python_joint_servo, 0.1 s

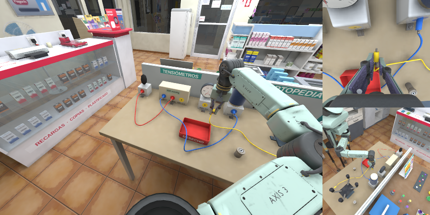R joints 72 102 -82 84 -81 97 -140, 732 -275 88, 4 -2 -100, -44 -90 0, 12. Torso joints 577. Base. Camera 241 3 516, 76 3 -64, 3 -100 0
arm.servo_j([1.254, 1.772, -1.436, 1.471, -1.407, 1.686, -2.439])
arm.gripper.move(0.012)
torso.move(0.577)
base.move(0.000, 0.000, 0.000)

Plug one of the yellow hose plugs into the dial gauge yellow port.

arm.servo_j([1.146, 1.746, -1.470, 1.383, -1.447, 1.655, -2.549])
arm.gripper.move(0.000)
